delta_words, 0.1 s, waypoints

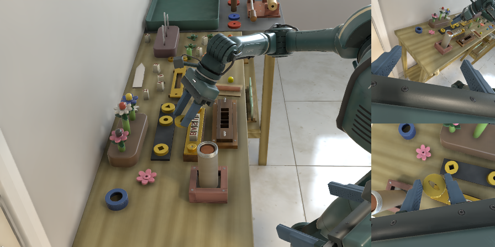R -51 685 890, -53 82 -22, -39 0 92, 42. L 158 504 411, -58 41 71, 77 -2 64, 110. Base. Camera 839, -4 62 78, 100 6 0

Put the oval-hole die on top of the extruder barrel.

R right 6 up 7 near 13 ccw 5 close 2 L right 0 B500500500
